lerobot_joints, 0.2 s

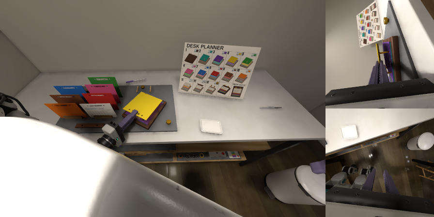R joints 119 74 -104 124 -76 97 -130, 350 -320 1031, 0 0 -100, 0 -100 0, 30. L joints 39 72 -117 123 -75 -81 -139, 390 298 877, 99 -9 -7, -7 1 -100, 2. Torso joints 379. Base. Head 24 52. Camera 139 31 1342, 57 25 -78, 41 -91 0
{"right_j1.pos": 118.6, "right_j2.pos": 74.2, "right_j3.pos": -104.0, "right_j4.pos": 124.1, "right_j5.pos": -76.1, "right_j6.pos": 96.9, "right_j7.pos": -130.2, "right_grip.pos": 23, "left_j1.pos": 39.2, "left_j2.pos": 72.1, "left_j3.pos": -117.0, "left_j4.pos": 122.8, "left_j5.pos": -74.8, "left_j6.pos": -80.6, "left_j7.pos": -138.5, "left_grip.pos": 2, "t1.pos": 379.3, "forward.pos": 0.0, "left.pos": 0.0, "turn_left.pos": 0.0, "pan.pos": 24.1, "tilt.pos": 51.6}

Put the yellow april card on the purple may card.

{"right_j1.pos": 118.6, "right_j2.pos": 74.2, "right_j3.pos": -104.0, "right_j4.pos": 124.1, "right_j5.pos": -76.1, "right_j6.pos": 96.9, "right_j7.pos": -130.2, "right_grip.pos": 23, "left_j1.pos": 39.0, "left_j2.pos": 71.6, "left_j3.pos": -117.0, "left_j4.pos": 122.1, "left_j5.pos": -74.9, "left_j6.pos": -80.9, "left_j7.pos": -138.3, "left_grip.pos": 0, "t1.pos": 379.3, "forward.pos": 0.1, "left.pos": 0.0, "turn_left.pos": 0.0, "pan.pos": 24.1, "tilt.pos": 51.5}
